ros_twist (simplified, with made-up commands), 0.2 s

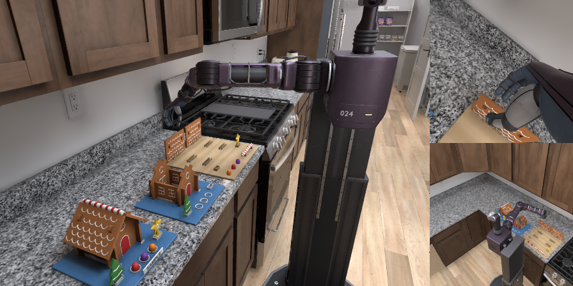R -43 -681 1110, 21 6 -98, -5 -100 -7, 28, tips 13 19 104, 18 60 105, 3 59 105, -11 60 102, -23 62 92. Base. Camera 1054 -219 1544, -88 -23 -41, -24 97 -1

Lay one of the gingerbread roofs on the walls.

twist: {linear: {x: -0.144, y: -0.070, z: -0.107}, angular: {x: -0.38, y: -0.60, z: 0.01}}
gripper: {position: 0.029}
thumb: {thumb_x: 0.000, thumb_y: 0.000, thumb_z: 0.000}
index: {index_x: 0.000, index_y: 0.000, index_z: 0.000}
middle: {middle_x: 0.000, middle_y: 0.000, middle_z: 0.000}
ring: {ring_x: 0.000, ring_y: 0.000, ring_z: 0.000}
little: {little_x: 0.000, little_y: 0.000, little_z: 0.000}
cmd_vel: {linear: {x: 0.000, y: 0.000}, angular: {z: 0.00}}
